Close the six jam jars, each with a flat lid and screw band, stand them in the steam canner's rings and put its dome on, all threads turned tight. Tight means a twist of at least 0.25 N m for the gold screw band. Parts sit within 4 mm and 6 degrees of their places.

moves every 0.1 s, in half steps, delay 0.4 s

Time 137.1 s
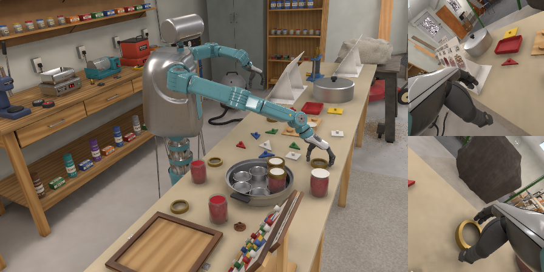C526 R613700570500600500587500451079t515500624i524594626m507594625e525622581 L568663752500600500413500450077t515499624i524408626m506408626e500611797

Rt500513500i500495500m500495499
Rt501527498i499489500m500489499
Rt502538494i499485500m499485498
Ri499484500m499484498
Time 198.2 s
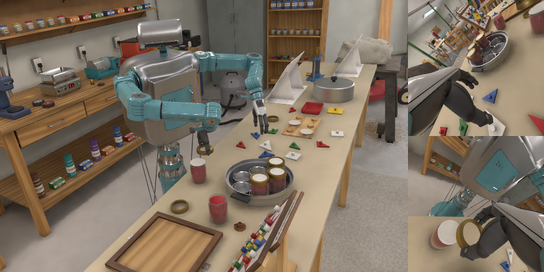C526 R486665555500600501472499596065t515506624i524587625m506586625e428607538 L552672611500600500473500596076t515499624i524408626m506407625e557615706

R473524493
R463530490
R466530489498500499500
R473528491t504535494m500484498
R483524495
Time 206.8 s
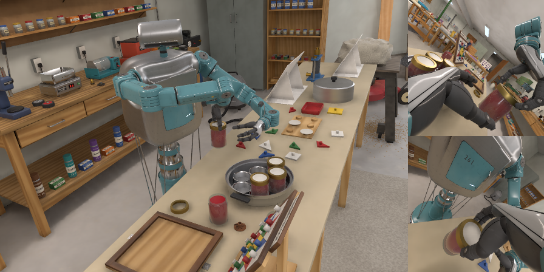C526 R502648577500600500484500599065t515506624i524587625m506586626e440601545 L521661579401508487487500599092t515507624i524400626m506400625e541650676

L460504494t500496500i500504500m500505500
L468502496t500496500i500504500m500505500
L480502498t500496500i500504500m500505500
Lt500496500i500504500m500505500
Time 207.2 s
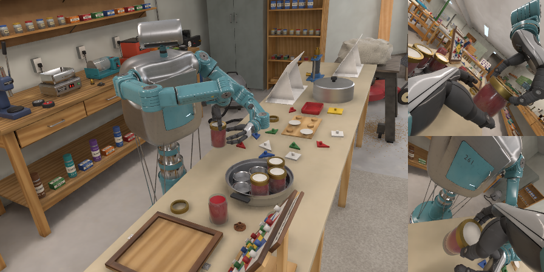C526 R502648576500600500484500599065t515506624i524587625m506586626e440601545 L510663578401508487487500599087t516504625i524402626m506402625e539654678

Lt500496500i500504500m500505500
Lt500496500i500504500m500505500
Lt500496500i500504500m500505500
Lt500496500i500504500m500500501
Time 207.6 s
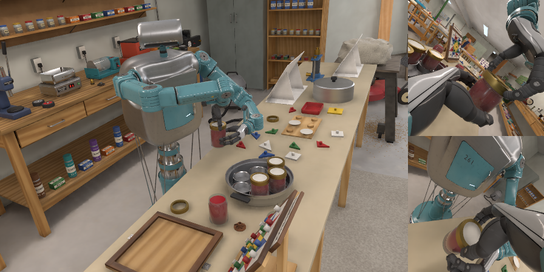C526 R502648576500600500484500599065t515506624i524587625m506586626e440601545 L503663577401509487487500599076t516499625i524408626m506409625e537655678

Lt500501500i500504500m500499500
Lt499500500i500499500m500501500
Lt500487500i499505500m500507499
Lt501473498i499512500m500513498
Lt502464494i499518498m500518496
R500498500500512500500 L499500502501498498500
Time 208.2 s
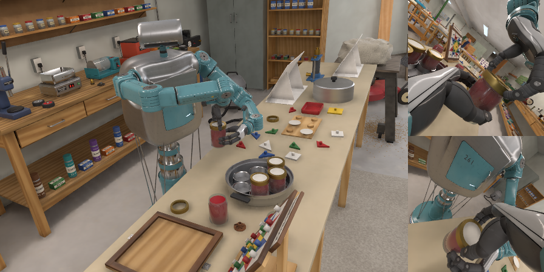C526 R502648577500600500484500599065t515506624i524587625m506586626e440601545 L503663577401508487487500599067t516495625i524413626m506413626e537655678

R500498500500536500500 L499500502501494498500t502465493i499518498m499519496
R499498497500562500500 L499500502500492500500
R499498497500584500500e426484464 L499500502500488500500
R499498497500596500500 L499500502500486500500t502466494
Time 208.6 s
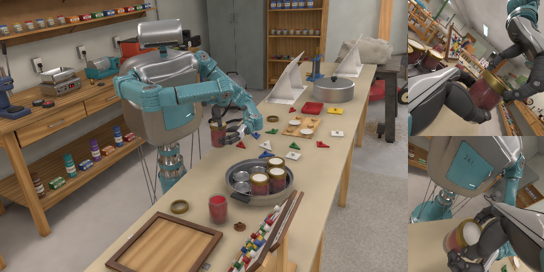C526 R502648576500600500485500599065t515506624i524587625m506586626e440601545 L503663577401509487487500599063t515492625i524415626m507414625e537655678

R498498499500602500500 L499500504500486500500
R498498499500598500500e436456484 L501500504500488500500
R500496500501590498500e451438495 L501500503500488500500
R500496500501582498500e470424509 L499500502500488500500
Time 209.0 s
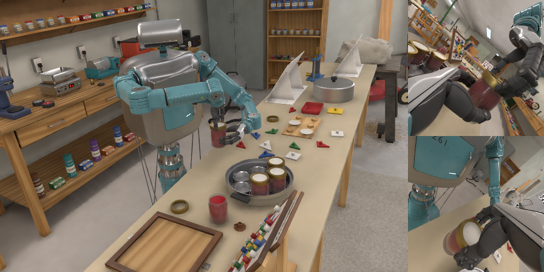C526 R502648576500600500533500595065t515506624i524587625m506586626e430601540 L503663576402509480480500598062t515492624i524415625m506414625e537656681

R498496499500578500500 L499500502500490500500
R497496501502576501500e496456511 L499500502500490500500
R497498501502578501500t504535495e508486507 L499500502500490500500
R500498500500584500500 L499500502500488500500
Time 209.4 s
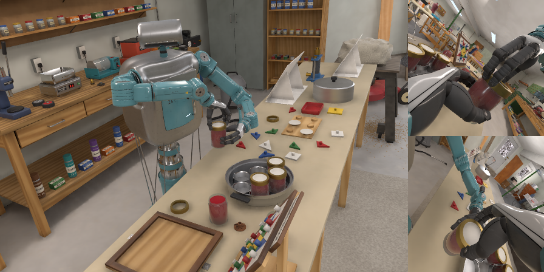C526 R502648576500600500588500547065t515506624i524587625m506586626e416588536 L503663577405509470470500596062t515492625i524415625m506415625e537657686

R500498500498592499500 L501500503500488500500
R499498502498598499500 L501500503500488500500
R500498500500600500500e576480539 L499500502500486500500
R500498500499602502500 L499500502500486500500
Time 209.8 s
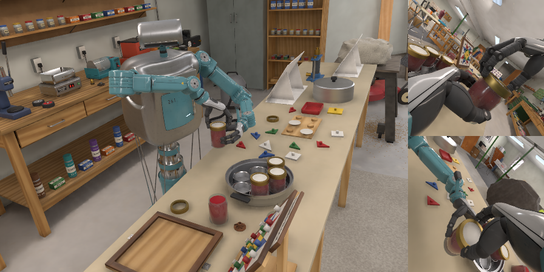C526 R501648576500600501600500501065t515506624i524587625m506586626e416582538 L503663577407509465465500594062t515492625i524415625m506415625e538657688

R499498502499604502500e587486555 L499500504500486500500
R499498504497604501500 L497500503500488500500
R499496502497598501500e575502555 L497498501499488502500
R497496501499578502500 L497498501498490499500
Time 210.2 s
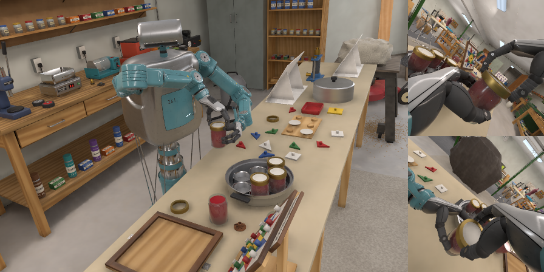C526 R501648576500600501571500430065t516506624i524587625m506586626e432578546 L503663577411509455455500589062t515492625i524415625m506415625e538657692

R497498501499554502500 L497500501500492500500
R499498502499530502500
R499498502500516500500 L500500500
R499498502500508500500
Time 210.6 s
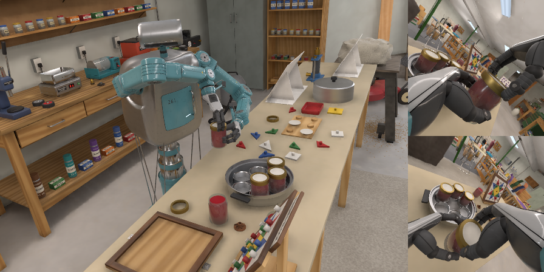C526 R501648576501600500518500402065t516506625i524587625m506586626e444578554 L503663577415509448448500585062t515492625i524415625m506415625e539656694

R499498502500508500500
R500498500500508500500
R500498500500508500500
R500496500500512500500
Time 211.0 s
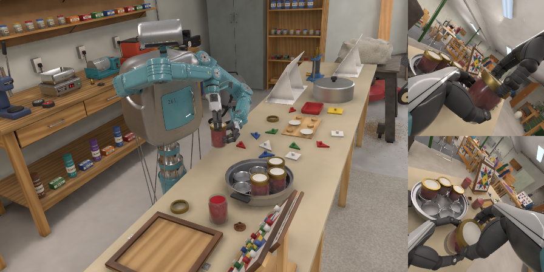C526 R501648576500600500497500400065t516506625i524587625m506586626e448579557 L503663577416509446446500584062t515492625i524415625m506415625e540655694

R499496502500518500500
R499498502500522500500
R500498500500522500500e511500512
R500498500500522500500
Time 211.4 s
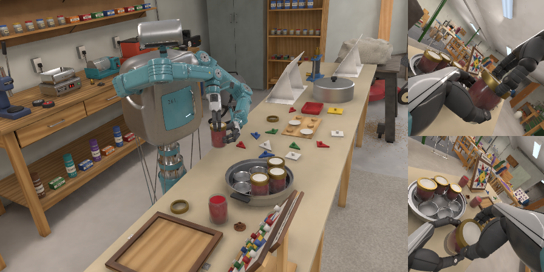C526 R501648576500600499492499400065t516506625i524587625m506586626e449580558 L503663577416509446446500584062t515492625i524415625m506415625e540655694

R500496500500522500500e508494513
R499498502500522500500e510492516
R501498503500522500500e509488518
R500498500501522498500
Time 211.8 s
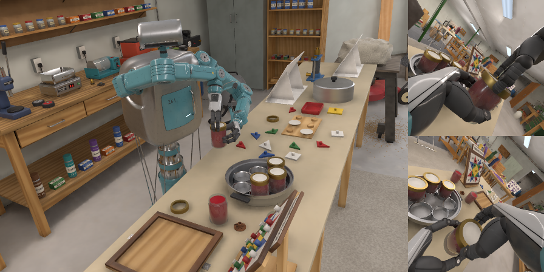C526 R501648576500600499477499403065t516506625i524587625m506586626e452580560 L503663577416509446446500584062t515492625i524415625m506415625e540655694

R500496500501520498500
R500498500500516500500
R500498500500512500500
R499498502500510500500
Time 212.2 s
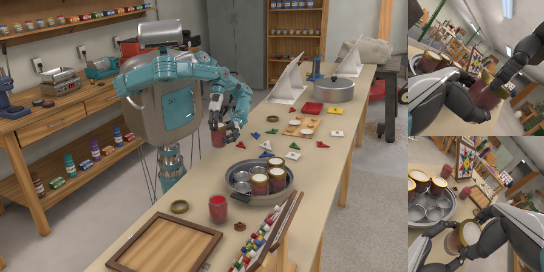C526 R501648576500600499462499408065t515506624i524587625m506586626e454579563 L503663577416509446446500584062t515492624i524415625m506415625e540655694

R499496502500508500500
R500496500500500500500t508535494i496481498m499483496 L500500500500500500500
Lt504465494m500518497
hold
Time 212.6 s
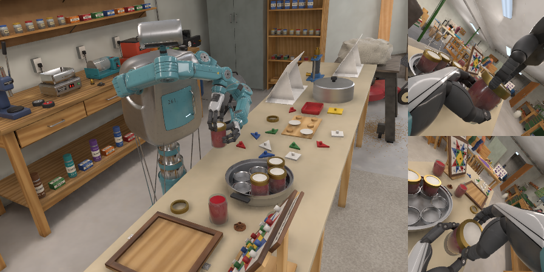C526 R501649576500600499453499412065t513506624i525586625m507587626e455580564 L503663577416509447447500585062t515492624i524415625m506415625e540655694

hold
hold
Rt508536494m500483497 Lt503470496i498515499m499516497
Lt501487499i499506500m500507499
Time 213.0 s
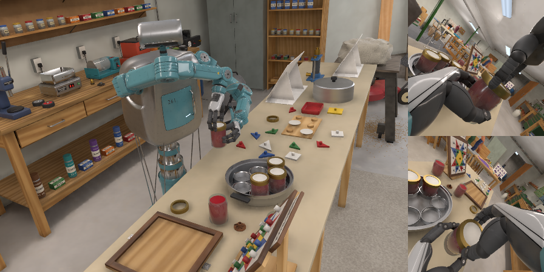C526 R501648576500600499453499412065t513506624i524586625m506586626e455580564 L503663577415509448447500585062t515492624i524415625m506415625e539656694

R500498500500504500500 Lt500501500i500499500m500499500
Lt500501500
Lt500502500i500498500m500498500
Lt500501500i500498500m500498500
Lt500504500i500496500m500496500
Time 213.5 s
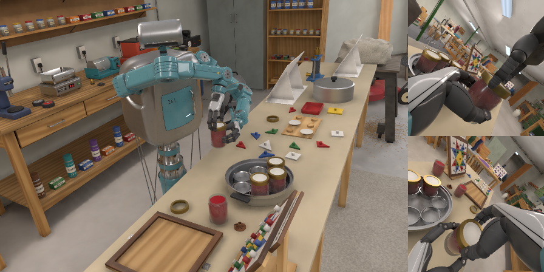C526 R501648576500600499453499412065t514506624i524587625m506586626e455580564 L503663577415509448448500585064t515493624i524414625m507414626e539656694

Rt501536494m501485497 Lt500507500i500492500m500492500
Lt500505500m500492499
Rt499536494i499481498 Li500497500m500497500
Li500502500m500502500
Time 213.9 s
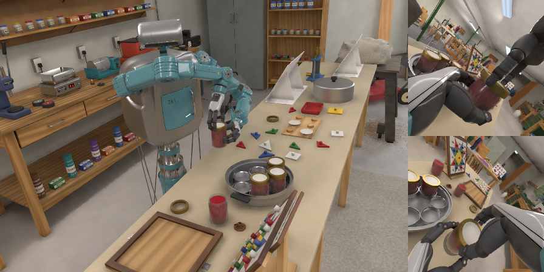C526 R501648576500600499452499412065t519506625i523587625m506585626e455580564 L503663577416509447447500585069t515495624i524411625m507411626e540656694

L513498511t500499500
R499496502500498500500t499536494 L533496521
R499496502 L549494530
R500496500500498500500 L554494536
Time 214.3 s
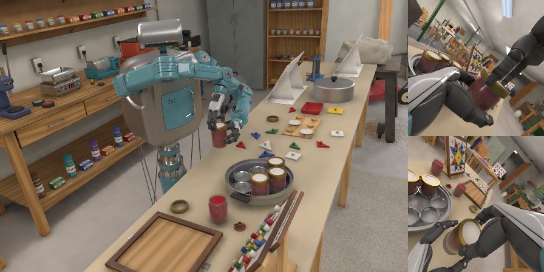C526 R501648576500600499452499412065t519506625i523587625m506585626e455580564 L503663577416509447447500585082t515501624i524404626m507403625e540655694

R509498492500484500500 L557496537503500497500
R521496486500464500500 L557496537506502489500
R536496478501440498500 L561498538518504470500
R546494473501422498500e474488477 L564502543532506447500
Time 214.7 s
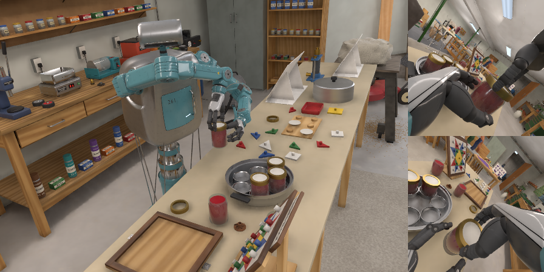C526 R501648576500600499453499412065t517506624i523587625m506586626e455580564 L510662582416509447447500585078t515500624i524407626m507407626e539656701

R552494468501412498500e467488471 L567506547541506431500e576352520
R555494467500408500500e463494465 L566510549545506424500
R555494467501406498500t500536494e460502460 L567510547546506420500
R557494468501404498500e455508456 L568514545546506416500
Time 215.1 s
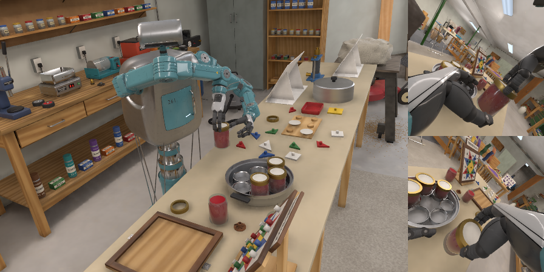C526 R505648574500600500475500403065t516506624i523587625m506586626e453579562 L521663589417521449448500585078t515500624i524407626m507407626e543649706

R557492466501404498500e455516456 L566514542543506417500
R558494464501404498500e461530458 L561518540542506421500
R555494467501408496500e471536466 L547514532533506437500
R552492470501416496500e486540477 L529508520522506457500
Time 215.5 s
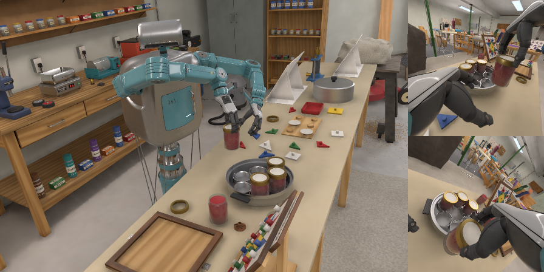C526 R517648567499600500539500408065t516506624i523587625m506586626e446578556 L535667599440573467452500588078t515500624i524407626m507407626e555624709

R549492472501422496500e504542489 L517506514515504471500
R546492473501426496500 L508504507
R544492474499430497500 L501502503
R536494480499442497500
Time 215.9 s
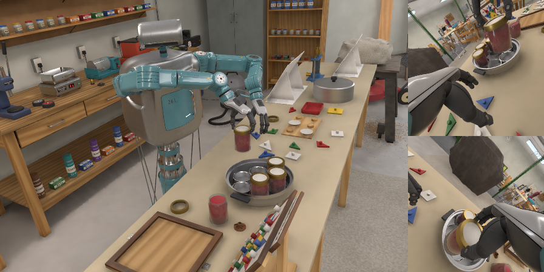C526 R528648560499600500588501453065t514506624i524587625m506586626e439584548 L550671609487599493455500589078t515500624i524407626m507407626e557617706

R528496486499454497500 L497500501500500500500
R515496492499472497500 L500500500
R505498497500488500500
hold
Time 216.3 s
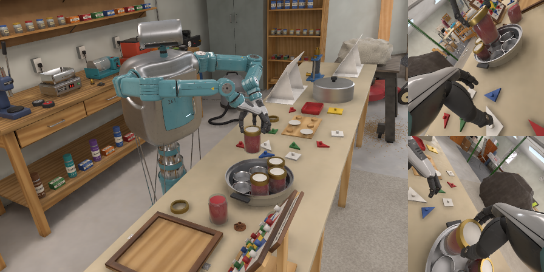C526 R538647555500600500600500504065t514506624i524587625m506586626e442594547 L553672611500600500456500590078t515500624i524407626m507407626e557617705

R500496500
hold
hold
hold
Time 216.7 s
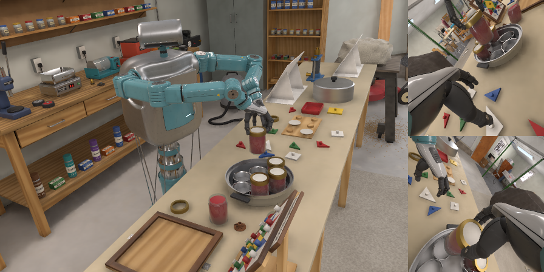C526 R541647552500600500596500526065t514506624i524587625m506586626e448600551 L553672611500600500456500590078t515500624i524407626m507407626e557617705

R500514500t503535494m500483497
R502532501
R502544501
R502544501498500499500
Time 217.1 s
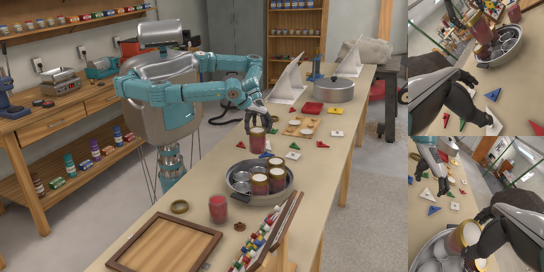C526 R541647552500600500596500526065t514506624i524587625m506586626e448600551 L553672611500600500456500590078t515500624i524407626m507407626e557617705

R502546501
R500546500
R500546500e503520503
R500544500e503518503
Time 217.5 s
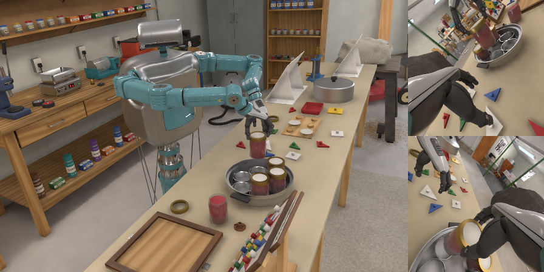C526 R542654552500600500597500526065t515506624i524587625m506586626e448603551 L553672611500600500456500590078t515500624i524407626m507407626e557617705

R499540502e503520503
R499532502e501518503
R500516500e503510503
R500504500e501504503
